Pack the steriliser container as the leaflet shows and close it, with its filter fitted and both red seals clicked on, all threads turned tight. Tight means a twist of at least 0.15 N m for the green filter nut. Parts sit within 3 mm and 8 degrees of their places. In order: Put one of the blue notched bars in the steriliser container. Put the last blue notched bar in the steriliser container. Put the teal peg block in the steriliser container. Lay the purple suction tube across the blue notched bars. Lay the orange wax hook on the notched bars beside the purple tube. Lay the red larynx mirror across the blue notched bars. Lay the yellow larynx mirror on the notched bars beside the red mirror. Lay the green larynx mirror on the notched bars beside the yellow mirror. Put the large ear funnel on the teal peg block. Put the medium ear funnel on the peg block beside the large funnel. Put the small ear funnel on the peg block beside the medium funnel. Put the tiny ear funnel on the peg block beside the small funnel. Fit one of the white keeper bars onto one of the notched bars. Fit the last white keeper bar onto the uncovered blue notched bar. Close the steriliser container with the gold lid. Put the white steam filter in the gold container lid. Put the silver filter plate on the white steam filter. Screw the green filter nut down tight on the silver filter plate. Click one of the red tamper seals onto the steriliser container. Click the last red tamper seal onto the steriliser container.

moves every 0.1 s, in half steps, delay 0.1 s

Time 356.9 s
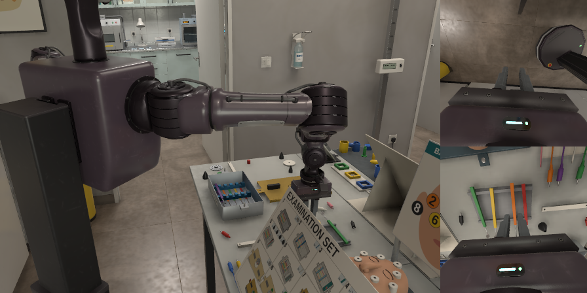C522 R563658483500600500402500482016e547551421 L411638590499600501518501402024e348543561

hold
hold
hold
hold
hold
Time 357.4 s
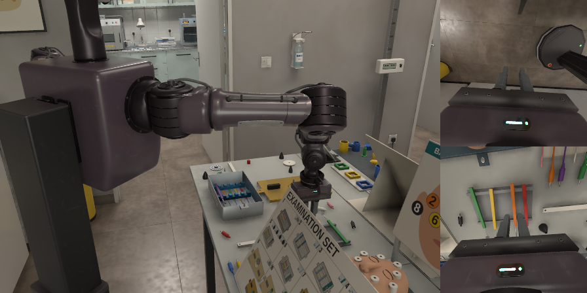C522 R563659483500600500402500482016e547551421 L411638590499600501518501402024e348543561

R496498502
hold
hold
R498502496
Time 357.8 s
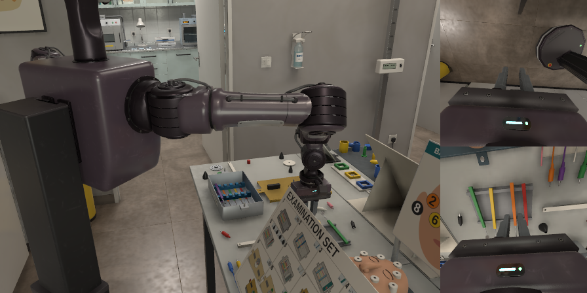C522 R563659484500600500402500482016e547551422 L411638590499600501518501402024e348543561

R497518499
R497534499502502499500
R497544499
R499546498
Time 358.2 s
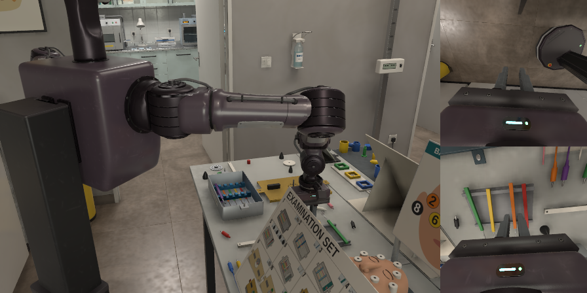C522 R562665484500600500401500483016e547554424 L411638590499600501518501402024e348543561

R499538498
R497526499e500508520
R497516499e500502520
R498506501e500502515
